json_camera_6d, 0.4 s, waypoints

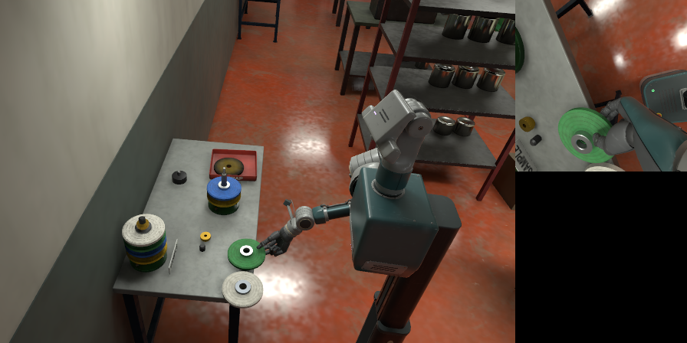R 11 302 1568, -91 41 -11, 15 54 83, 26, tips 15 37 124, 21 80 126, 4 77 125, -10 40 66, -22 39 60. Base. Camera 1246, 6 -78 -63
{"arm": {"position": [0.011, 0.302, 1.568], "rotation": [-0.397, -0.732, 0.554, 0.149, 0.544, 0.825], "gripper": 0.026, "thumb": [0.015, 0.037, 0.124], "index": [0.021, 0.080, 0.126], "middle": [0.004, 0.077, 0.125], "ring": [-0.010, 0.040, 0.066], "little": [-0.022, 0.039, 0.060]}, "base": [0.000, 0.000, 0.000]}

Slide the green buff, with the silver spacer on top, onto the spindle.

{"arm": {"position": [0.011, 0.302, 1.567], "rotation": [-0.396, -0.732, 0.554, 0.148, 0.545, 0.826], "gripper": 0.000, "thumb": [0.024, 0.078, 0.098], "index": [0.021, 0.063, 0.124], "middle": [0.004, 0.068, 0.125], "ring": [-0.010, 0.040, 0.066], "little": [-0.021, 0.039, 0.060]}, "base": [0.000, 0.000, 0.000]}
